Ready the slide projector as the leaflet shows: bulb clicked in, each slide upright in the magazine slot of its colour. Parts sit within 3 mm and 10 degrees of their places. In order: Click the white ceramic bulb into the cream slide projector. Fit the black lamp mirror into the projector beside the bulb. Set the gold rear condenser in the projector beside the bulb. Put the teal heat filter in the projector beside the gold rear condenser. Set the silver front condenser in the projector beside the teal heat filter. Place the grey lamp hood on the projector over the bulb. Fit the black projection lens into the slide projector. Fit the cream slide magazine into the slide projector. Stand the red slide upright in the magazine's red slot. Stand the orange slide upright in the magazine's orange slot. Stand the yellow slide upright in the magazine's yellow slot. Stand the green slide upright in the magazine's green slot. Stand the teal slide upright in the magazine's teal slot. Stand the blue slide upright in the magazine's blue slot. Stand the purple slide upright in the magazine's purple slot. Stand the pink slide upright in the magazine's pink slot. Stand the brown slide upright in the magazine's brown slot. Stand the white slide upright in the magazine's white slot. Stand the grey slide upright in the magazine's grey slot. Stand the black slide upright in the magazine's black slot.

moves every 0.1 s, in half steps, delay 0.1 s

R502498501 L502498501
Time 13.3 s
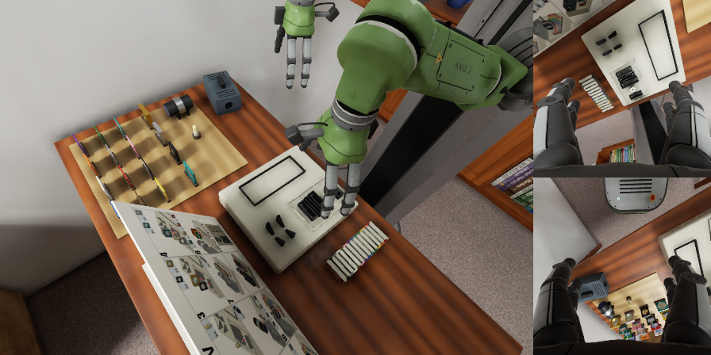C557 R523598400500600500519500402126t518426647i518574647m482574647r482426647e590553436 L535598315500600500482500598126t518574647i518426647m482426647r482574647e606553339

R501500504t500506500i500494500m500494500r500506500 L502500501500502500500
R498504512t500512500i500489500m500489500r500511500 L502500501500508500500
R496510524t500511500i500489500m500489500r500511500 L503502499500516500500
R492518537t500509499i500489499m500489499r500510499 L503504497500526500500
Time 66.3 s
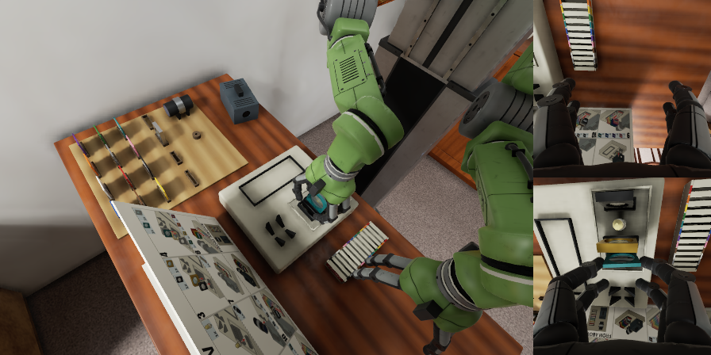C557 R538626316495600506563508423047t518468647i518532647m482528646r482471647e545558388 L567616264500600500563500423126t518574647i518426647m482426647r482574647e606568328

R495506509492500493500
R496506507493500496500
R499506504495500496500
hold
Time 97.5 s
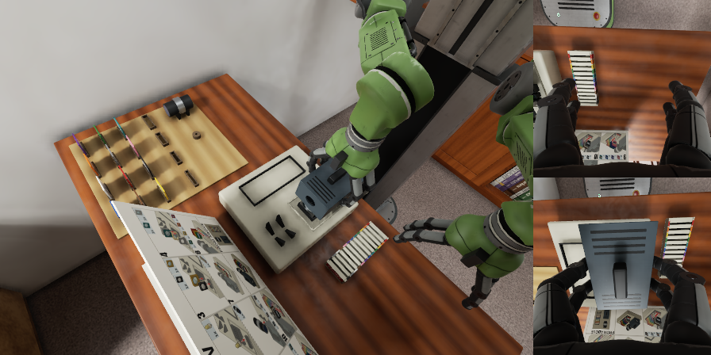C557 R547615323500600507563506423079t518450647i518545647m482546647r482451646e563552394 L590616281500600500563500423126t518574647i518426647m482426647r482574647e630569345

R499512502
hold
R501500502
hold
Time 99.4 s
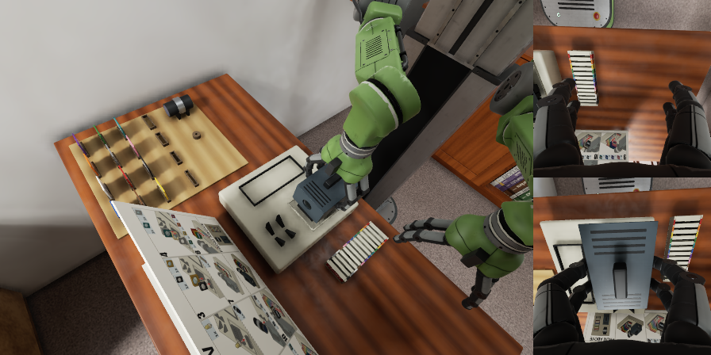C557 R546620324500600507563505422079t518450647i518545647m482546647r482451646e563554395 L590616281500600500563500423126t518574647i518426647m482426647r482574647e630569345

R499516502
R499510502
R499504496
R500500494
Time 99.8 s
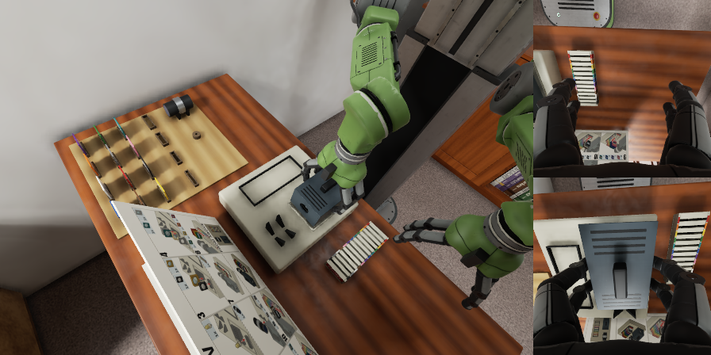C557 R545624323500600506562505422079t518450647i518545647m482546647r482451646e563555395 L590616281500600500563500423126t518574647i518426647m482426647r482574647e630569345

R501500496498500501500
R501502502496500501500
R500502508492500500500
R499502510492500500500
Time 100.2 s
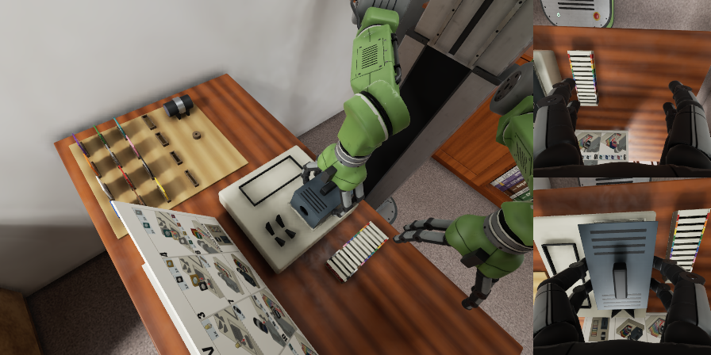C557 R545625322500600505562504422079t518450647i518545647m482546647r482451646e563555395 L590616281500600500563500423126t518574647i518426647m482426647r482574647e630569345

R500504508492500500500
R500504506494500498500
R500502506
hold
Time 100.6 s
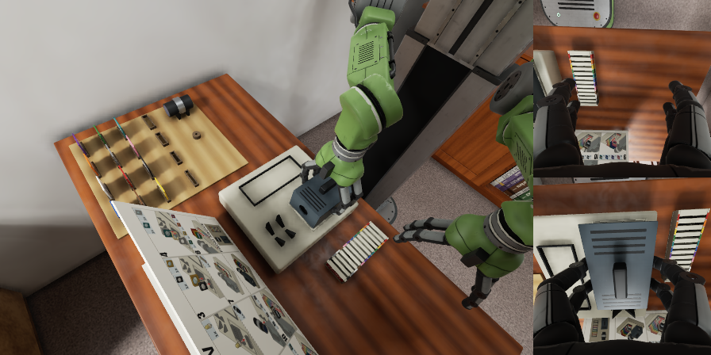C557 R545626324500600499562499422079t518450647i518545647m482546647r482451646e563557399 L590616281500600500563500423126t518574647i518426647m482426647r482574647e630569345

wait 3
R501500502t500504500i500492500m500492500r500509500
Rt501500500i500500501m500499500r500500501
R501498502t500499500i500501500m500501500r500499500
Rt500498500i500501500m500502500r500499500
Rt500498500i500502500m500502500r500498500
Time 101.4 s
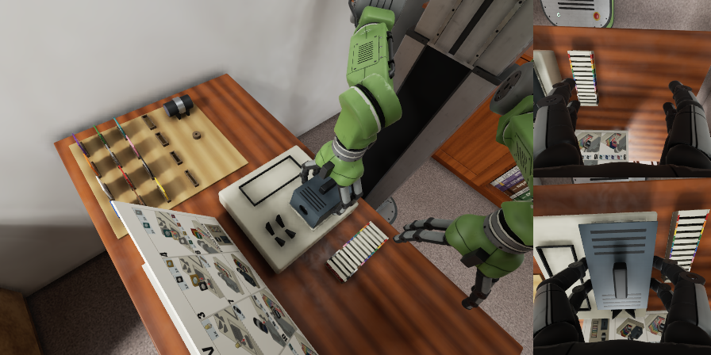C557 R545626324501600499562499422084t519447647i518548647m482548647r482448647e563557399 L590616281500600500563500423126t518574647i518426647m482426647r482574647e630569345

Rt500497500i500503500m500503500r500498500
Rt500497500i500507500m500506500r500496500
Rt500499500r500498500
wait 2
R499498502
